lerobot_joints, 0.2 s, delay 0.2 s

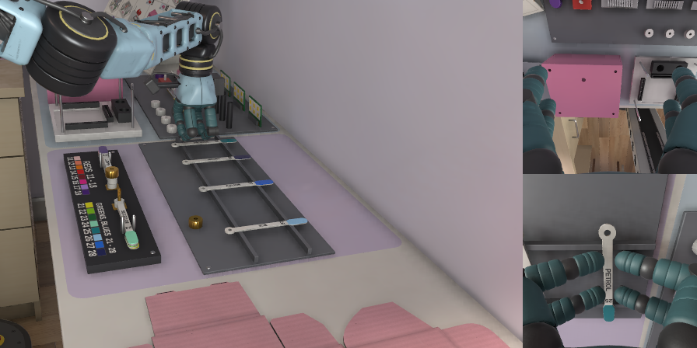R joints 60 17 -67 69 58 -92 -43, 539 -87 797, 0 -1 -100, 1 100 -1, 8, tips 19 -12 109, 19 12 109, -19 12 109, -19 -12 109. L joints 106 51 -94 94 -80 97 -47, 498 247 1023, 0 0 -100, 0 -100 0, 112, tips 19 66 131, 19 -66 131, -19 -66 131, -19 66 131. Torso joints 663. Base. Camera 243 -1046 1216, 38 82 -43, 92 -38 8
{"right_j1.pos": 60.0, "right_j2.pos": 16.8, "right_j3.pos": -67.0, "right_j4.pos": 69.5, "right_j5.pos": 58.5, "right_j6.pos": -91.6, "right_j7.pos": -42.7, "right_grip.pos": 7, "right_thumb_x.pos": 18.6, "right_thumb_y.pos": -11.9, "right_thumb_z.pos": 108.8, "right_index_x.pos": 18.6, "right_index_y.pos": 11.9, "right_index_z.pos": 109.0, "right_middle_x.pos": -18.6, "right_middle_y.pos": 11.7, "right_middle_z.pos": 109.1, "right_ring_x.pos": -18.6, "right_ring_y.pos": -11.9, "right_ring_z.pos": 108.9, "left_j1.pos": 105.9, "left_j2.pos": 51.3, "left_j3.pos": -94.5, "left_j4.pos": 94.3, "left_j5.pos": -79.5, "left_j6.pos": 97.1, "left_j7.pos": -46.7, "left_grip.pos": 100, "left_thumb_x.pos": 18.6, "left_thumb_y.pos": 66.1, "left_thumb_z.pos": 131.0, "left_index_x.pos": 18.6, "left_index_y.pos": -66.1, "left_index_z.pos": 131.0, "left_middle_x.pos": -18.6, "left_middle_y.pos": -66.1, "left_middle_z.pos": 131.0, "left_ring_x.pos": -18.6, "left_ring_y.pos": 66.1, "left_ring_z.pos": 131.0, "t1.pos": 663.1, "forward.pos": 0.0, "left.pos": 0.0, "turn_left.pos": 0.0}

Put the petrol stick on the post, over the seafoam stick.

{"right_j1.pos": 59.8, "right_j2.pos": 16.7, "right_j3.pos": -67.2, "right_j4.pos": 69.2, "right_j5.pos": 58.1, "right_j6.pos": -90.7, "right_j7.pos": -43.1, "right_grip.pos": 7, "right_thumb_x.pos": 18.6, "right_thumb_y.pos": -11.9, "right_thumb_z.pos": 108.8, "right_index_x.pos": 18.6, "right_index_y.pos": 11.4, "right_index_z.pos": 108.9, "right_middle_x.pos": -18.6, "right_middle_y.pos": 11.8, "right_middle_z.pos": 109.0, "right_ring_x.pos": -18.6, "right_ring_y.pos": -12.0, "right_ring_z.pos": 108.8, "left_j1.pos": 105.9, "left_j2.pos": 51.3, "left_j3.pos": -94.5, "left_j4.pos": 94.3, "left_j5.pos": -79.5, "left_j6.pos": 97.1, "left_j7.pos": -46.8, "left_grip.pos": 100, "left_thumb_x.pos": 18.6, "left_thumb_y.pos": 66.1, "left_thumb_z.pos": 131.0, "left_index_x.pos": 18.6, "left_index_y.pos": -66.1, "left_index_z.pos": 131.0, "left_middle_x.pos": -18.6, "left_middle_y.pos": -66.1, "left_middle_z.pos": 131.0, "left_ring_x.pos": -18.6, "left_ring_y.pos": 66.1, "left_ring_z.pos": 131.0, "t1.pos": 663.1, "forward.pos": 0.0, "left.pos": 0.2, "turn_left.pos": 0.0}
